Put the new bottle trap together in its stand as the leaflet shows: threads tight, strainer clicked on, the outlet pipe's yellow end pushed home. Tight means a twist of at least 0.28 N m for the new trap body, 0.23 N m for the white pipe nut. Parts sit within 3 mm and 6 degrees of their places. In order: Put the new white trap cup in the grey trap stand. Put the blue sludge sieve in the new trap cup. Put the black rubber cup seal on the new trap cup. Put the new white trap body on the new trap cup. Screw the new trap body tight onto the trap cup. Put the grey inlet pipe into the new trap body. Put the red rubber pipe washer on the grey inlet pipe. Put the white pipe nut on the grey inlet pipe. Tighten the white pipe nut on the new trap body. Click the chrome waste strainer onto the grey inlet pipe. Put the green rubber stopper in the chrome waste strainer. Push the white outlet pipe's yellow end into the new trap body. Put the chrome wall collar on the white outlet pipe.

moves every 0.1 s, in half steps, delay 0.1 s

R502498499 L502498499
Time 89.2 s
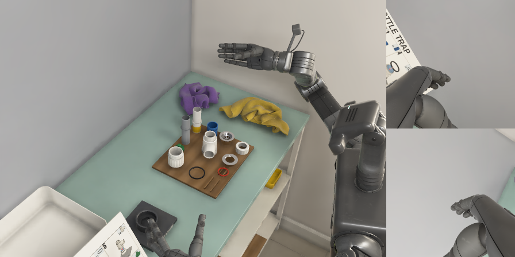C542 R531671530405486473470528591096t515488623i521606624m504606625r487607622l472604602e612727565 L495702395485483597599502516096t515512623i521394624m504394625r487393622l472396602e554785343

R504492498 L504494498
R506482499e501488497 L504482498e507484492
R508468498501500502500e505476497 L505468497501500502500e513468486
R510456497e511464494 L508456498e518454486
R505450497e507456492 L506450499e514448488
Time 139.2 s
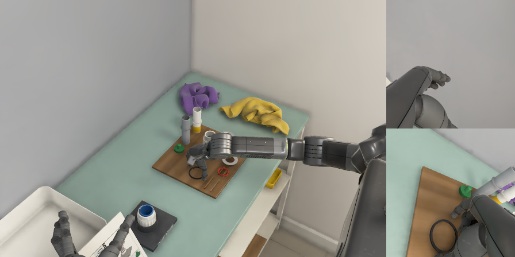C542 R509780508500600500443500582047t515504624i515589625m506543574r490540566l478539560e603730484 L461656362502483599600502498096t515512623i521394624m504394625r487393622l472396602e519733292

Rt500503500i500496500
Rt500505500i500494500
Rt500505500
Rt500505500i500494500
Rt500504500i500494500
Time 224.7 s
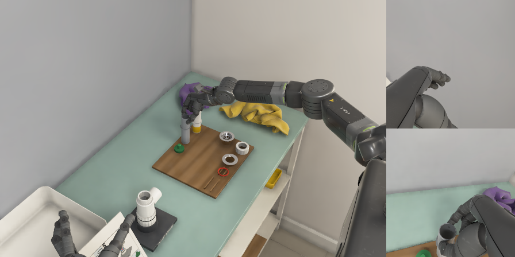C542 R499751548457588480459500591015t515525624i515567625m507544565r490541558l479540552e598692500 L461656362502483599600502498096t515512623i521394624m504394625r487393622l472396602e518733292

R502440497m500501498r499501499l500501499
R501430494501498498500
R495432481e509466505
R491438462500500500500m500501499r500501499l500501499e510466506
R484448439e511472505
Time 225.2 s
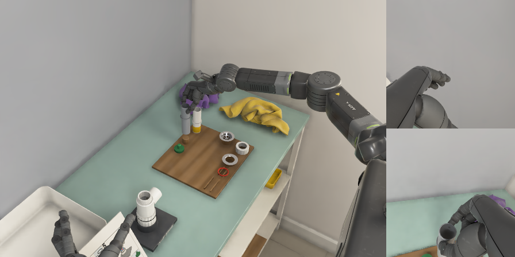C542 R498737545457588480458500591015t515525624i515567625m507545563r490542557l478541551e601684502 L461656362502483599600502498096t515512623i521394624m504394625r487393622l472396602e518733292

R477458414e508478502
R471466398e498478499
R468468391e490480497
R469470390e480484495
R468468387e472486492
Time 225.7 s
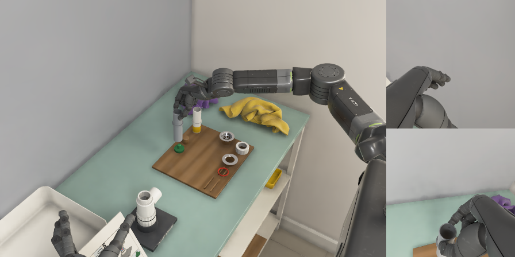C542 R490728520457588481459500591016t515525624i515567625m507546563r490542556l478542551e601679502 L461656362502483599600501498096t515512623i521394624m504394625r487393622l472396602e518733292

R470468388e468482490
R470470388
R470470391
R467468389
R470470391e447480475
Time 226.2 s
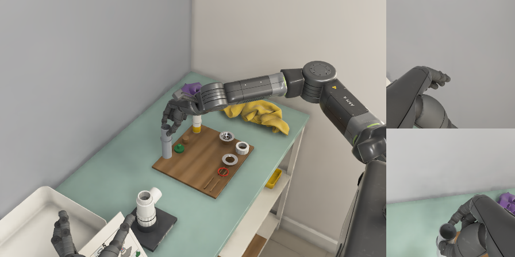C542 R482721493457588480459500591016t515525624i515567625m507546563r490542556l478542551e591676498 L461656362502483599600502498096t515512623i521394624m504394625r487393622l472396602e518733292

R470470391
R470470391500498500500t500513497r500501500
R469470390
R469472392e435482456
R471478401e437482453
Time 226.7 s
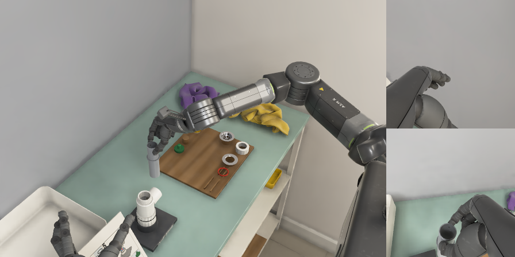C542 R474714465457588480458500591016t515525624i515567625m507546563r490543556l478542551e575671489 L461656362502483599600501498096t515512623i521394624m504394625r487393622l472396602e518733292

R477488418e449484457
R485504440
R493510465
R499514486
R503512499
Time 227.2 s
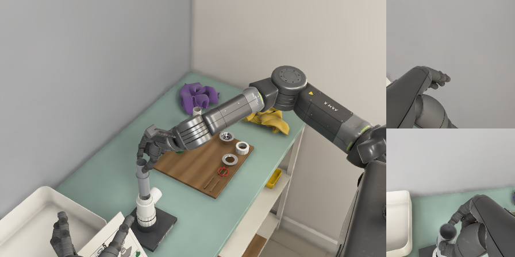C542 R470714451457588480458500591016t515525624i515567625m507546563r490543556l478542551e567670482 L461656362502483599600501498096t515512623i521394624m504394625r487393622l472396602e518733292

R503506502
hold
hold
hold
hold
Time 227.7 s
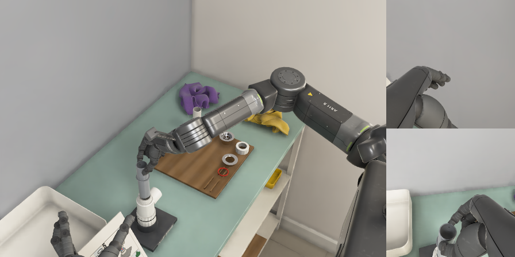C542 R470716451457588480458500591016t515525624i515567625m507546563r490543556l478542551e567671482 L461656362502483599600501498096t515512623i521394624m504394625r487393622l472396602e518733292

hold
R505498503
R506498506
hold
hold
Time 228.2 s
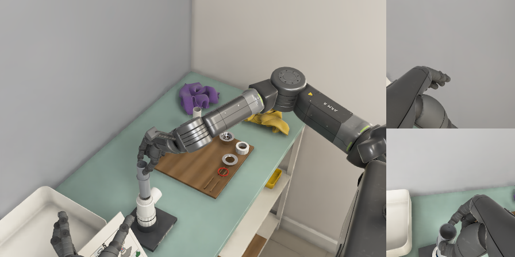C542 R470716452457588480458500591016t515525624i515567625m507546563r490543556l478542551e567671483 L461656362502483599600501498096t515512623i521394624m504394625r487393622l472396602e518733292

Rt499513497
hold
hold
R503498499
R502502497502500501500
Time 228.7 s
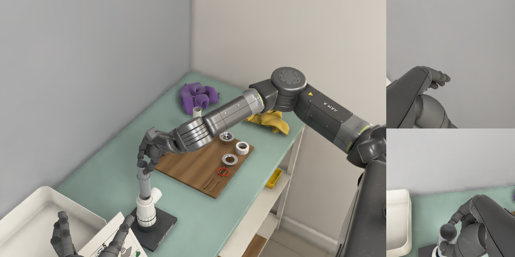C542 R470716451457588480458500591016t513525624i515567625m507546563r490543556l478542551e567671482 L461656362502483599600501498096t515512623i521394624m504394625r487393622l472396602e518733292

R502506497
R502512497501500503500
R503512499
R503510502t502514497
R503504502
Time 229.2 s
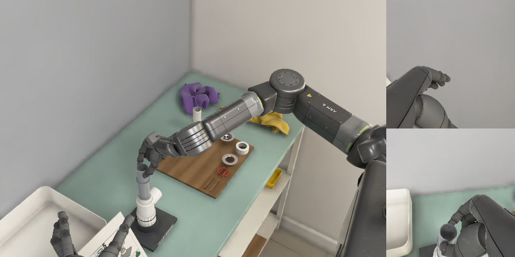C542 R470718451456588481458499591016t513525624i515567625m507546563r490543556l478542551e567673482 L461656362502483599600501498096t515512623i521394624m504394625r487393622l472396602e518733292

hold
hold
R502506501
R502518501
R503538502
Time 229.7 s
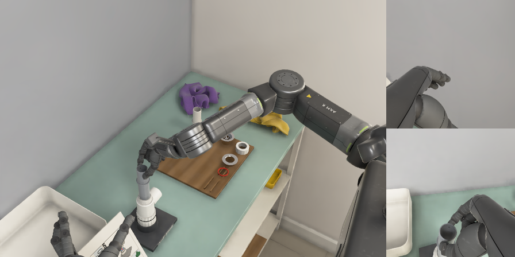C542 R470721451456588481458499591016t514525624i515567625m507546563r490543556l478542551e567674482 L461656362502483599600501498096t515512623i521394624m504394625r487393622l472396602e518733292

R503552502
R504562500e493530496
R503560502e497526498
R503544499
R504532500
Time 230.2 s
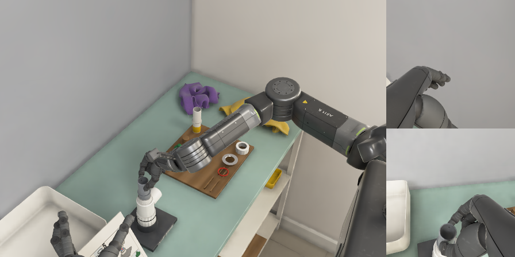C542 R470735451456588481458499591016t514525624i515567625m507546563r490543556l478542551e566681482 L461656362502483599600501498096t515512623i521394624m504394625r487393622l472396602e518734292

hold
R503502502
hold
hold
hold
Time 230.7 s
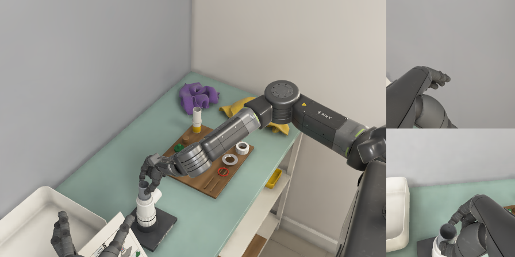C542 R470736451456588481458499591016t514525624i515567625m507546563r490543556l478542551e566682482 L461656362502483599600502498096t515512623i521394624m504394625r487393622l472396602e518733292

Rt501510497i502489497
Rt500503499i500496499
Rt500499500i500501500
Rt500499500i500502500
Rt500499500i500502500
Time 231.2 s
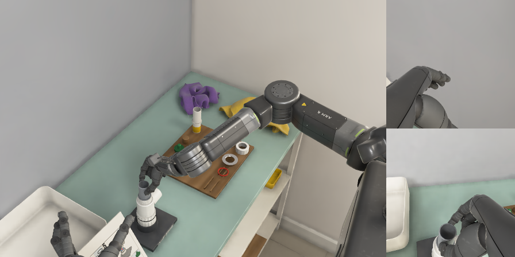C542 R470736451456588481458499591019t515523624i515568625m507546563r490543556l478542551e566682482 L461656362502483599600501498096t515512623i521394624m504394625r487393622l472396602e518733292

Rt500498500i500502500
Rt500495500i500506500m500499502r500499501l500499501
Rt500493500i500508500m500499505r500500503
Rt500495500m500500506r500499504l500499504
Rm500500506r500499503l501499503
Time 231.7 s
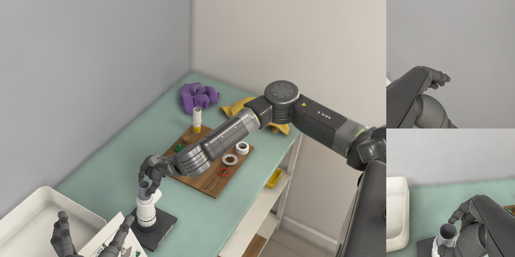C542 R470736451456588481458499591029t514517624i515577625m507545567r490542559l478541552e566682482 L461656362502483599600501498096t515512623i521394624m504394625r487393622l472396602e518733292

R502494501t500498500i500502500m500500505r500498506l501499506
R502488501t500497500i500503500m500499505
R507480504r500499504l500499504
R516476512500496500500r500500502l500500502
R528482527501490498500t501499500
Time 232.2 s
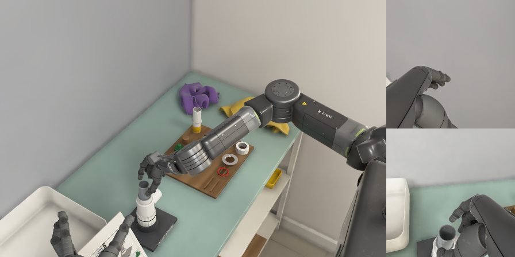C542 R471734452456588480457499590033t514514624i515580625m507544574r490540565l478539559e567680483 L461656362502483599600501498096t515512623i521394624m504394625r487393622l472396602e518733292

R546500544501482498500e560494548
R562520559501476498500e578500557
R574536571501472498500e598510562
R578544576501470498500e606516557
R580550577499470497500e604514549
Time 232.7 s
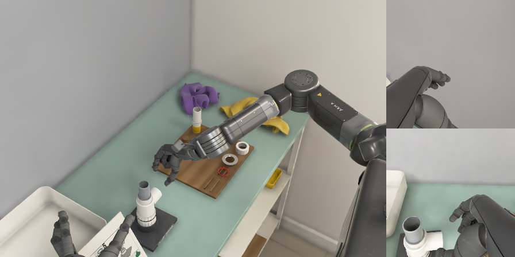C542 R486739466463589473439499580033t515514624i515580625m507544574r490540566l478539559e587681497 L461656362502483599600502498096t515512623i521394624m504394625r487393622l472396602e519733292

R579548574499470497500e604508540
R579546574501470498500e601508531
R577542573500470500500e588500521
R579552574501470498500e578498514
R574544571501470498500e566488510
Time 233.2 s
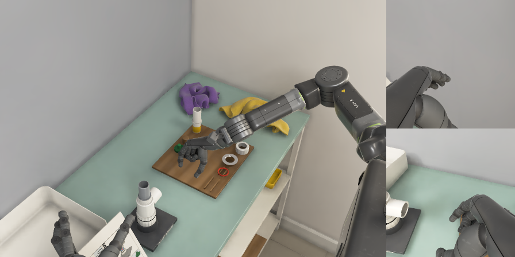C542 R508753486474590464419500559033t515513624i515580625m507544574r490540566l478539559e611682504 L461656362502483599600502498096t515512623i521394624m504394625r487393622l472396602e518733292

R566538561501474498500e548486506
R555532552500478500500
R553530548503480499500
R551532547503480499500e535522500
R549530546501480498500e540544499
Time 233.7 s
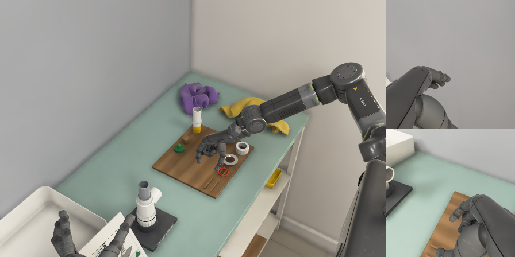C542 R520761498480590461410500545033t515513624i515580625m507544574r490540566l478539559e621682504 L461656362502483599600501498096t515512623i521394624m504394625r487393622l472396602e518733292

R553532548501478498500e540548496
R554534549503478499500e536548494
R553530548502478501500e526534495
R544524536500482500500
R526514523502488501500
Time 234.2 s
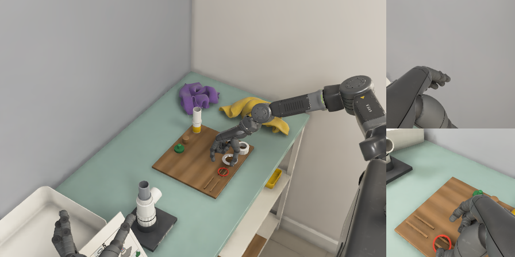C542 R534769510488590459404500528033t515513624i515580625m507544574r490540566l478539559e629692503 L461656362502483599600501498096t515512623i521394624m504394625r487393622l472396602e518733292

R513504510502494501500
hold
hold
hold
hold
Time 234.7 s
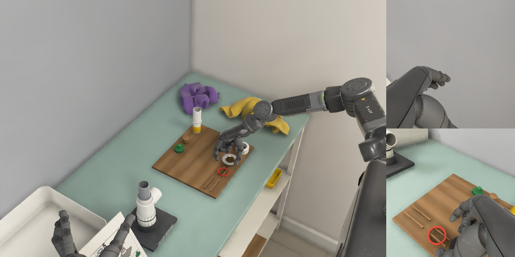C542 R535770512489591459403500526033t515513624i515580625m507544574r490540566l478539559e629693503 L461656362502483599600502498096t515512623i521394624m504394625r487393622l472396602e518733292

hold
R498498496
hold
R498498496
R499498497
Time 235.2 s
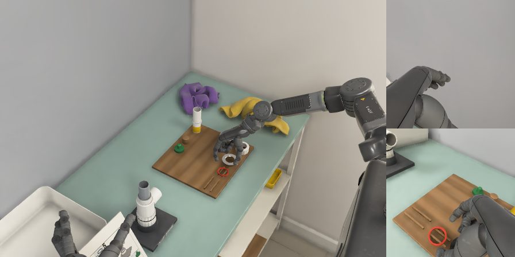C542 R535770511489591459403500526033t515513624i515580625m507544574r490540566l478539559e629693503 L461656362502483599600502498096t515512623i521394624m504394625r487393622l472396602e518733292

hold
hold
R500502496
R497508493
R496520488
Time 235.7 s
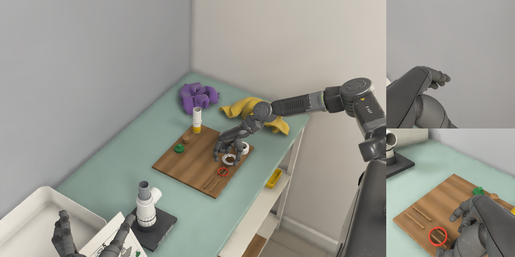C542 R534772511489591459403500526033t515513624i515580625m507544574r490540566l478539559e629693503 L461656362502483599600502498096t515512623i521394624m504394625r487393622l472396602e518733292

R494528487
R493532484
R492530486
R496524488
R498514492
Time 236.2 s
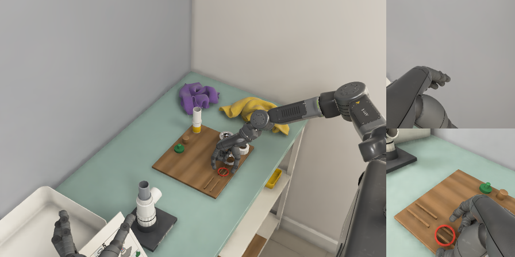C542 R533779508489591459403500526033t515513624i515580625m507544574r490540566l478539559e626697503 L461656362502483599600502498096t515512623i521394624m504394625r487393622l472396602e518733292

R500504496
hold
hold
hold
Rt500505500i501495500
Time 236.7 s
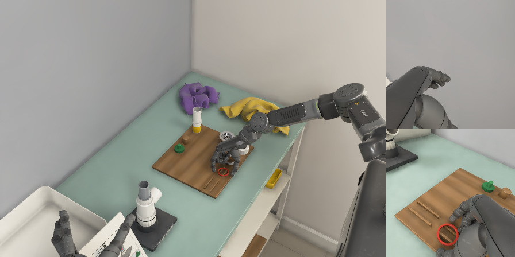C542 R533780507489591459403500526033t515513624i515580625m507544574r490540566l478539559e626697503 L461656362502483599600502498096t515512623i521394624m504394625r487393622l472396602e518733292

hold
Rt500505500i500495500
Rt499500500i500499500
Rt500501500i500499500m500500499
Rt500501500i500498500m499500500
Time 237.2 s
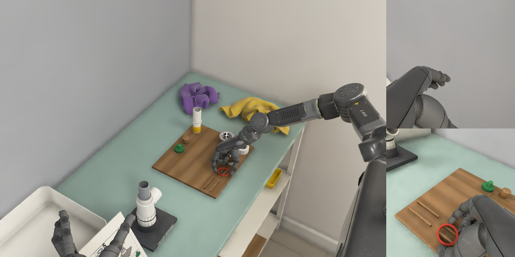C542 R533780507489591459403500526026t515518624i515575625m507544574r490540566l478539559e626697503 L461656362502483599600502498096t515512623i521394624m504394625r487393622l472396602e518733292

Rt500501500
Rt500501500m500500499r500500499l500500499
Ri500499500m500500501r500499500l501500500
Rt500501500i500499500m501500500r500500499
Rt500502500m500500501r500500501
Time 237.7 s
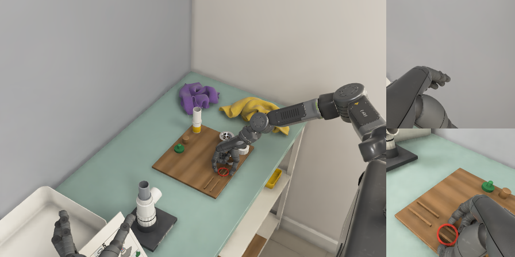C542 R533780507489591459403500526024t515519624i515573625m506543574r490540565l479539559e626697503 L461656362502483599600502498096t515512623i521394624m504394625r487393622l472396602e518733292

Rt500501500i500499500
Rt500501500m500500499r500500499l500500499
hold
R500492500t500501500
R499482497i500499500m500500499
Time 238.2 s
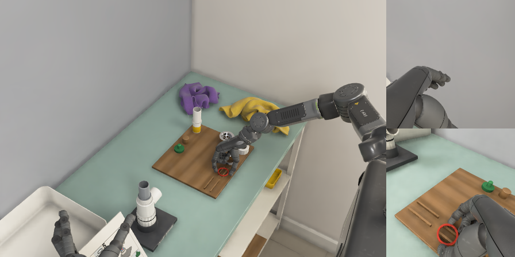C542 R533779507489591459403500526023t515520624i515573625m507544573r490540565l479539558e626697503 L461656362502483599600502498096t515512623i521394624m504394625r487393622l472396602e518733292

R496464495
R489448487t500501500i500498500
R475434476i500499500
R460426462i500498500e487458506
R446424451t500501500i499500500
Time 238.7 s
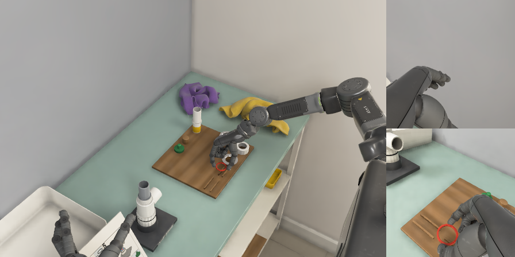C542 R528767503489591459403500526022t515520624i515572626m506544572r490540565l479539558e626691504 L461656362502483599600502498096t515512623i521394624m504394625r487393622l472396602e518733292

R435428442
R427434432
R423438430t500501500i501498500
R421438429
R424440428i500498500m500500501e428464491
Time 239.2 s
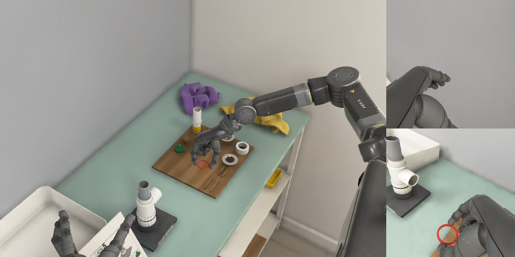C542 R510750487489591459403500526021t515521624i516571626m507543572r490540565l479539558e613682504 L461656362502483599600502498096t515512623i521394624m504394625r487393622l472396602e518733292

R426440429t500502500
R424440428
R421440429i500498500
R423442430500500500500e422466471
R424446428t500502500e419464465
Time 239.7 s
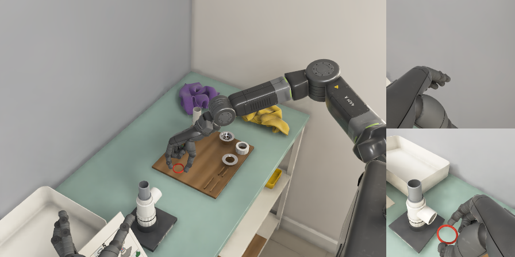C542 R490736469489591459403500526019t515522625i515570626m507543573r490540565l479539558e594674499 L461656362502483599600501498096t515512623i521394624m504394625r487393622l472396602e518733292

R423450427i500498500
R426462429
R431474437i500497499
R447490452t499502499
R464504467
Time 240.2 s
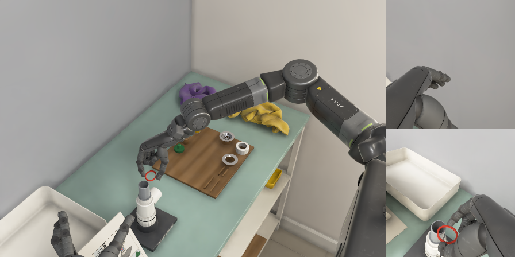C542 R472728453490591459403500526017t515523624i515568625m507543573r490540565l479539558e575670489 L461656362502483599600501498096t515512623i521394624m504394625r487393622l472396602e518733292

R484512483t500502500
R497512493
R503508502
hold
hold
